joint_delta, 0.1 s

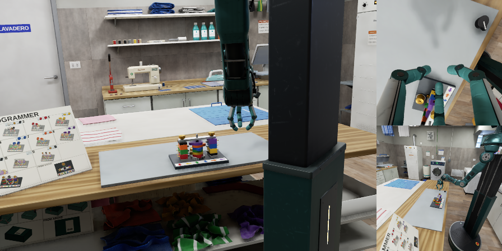R joints 63 21 83 10 -63 165, 325 -435 130, 3 -4 -100, -66 75 -5, 40, tips 0 -29 152, 24 14 152, -25 14 153. Torso joints 836. Base. Camera -400 743 473, 64 -74 -23, -76 -64 -5

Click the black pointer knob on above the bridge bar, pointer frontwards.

R560512448508514479499t500500500i500500500m500500500 B500500500
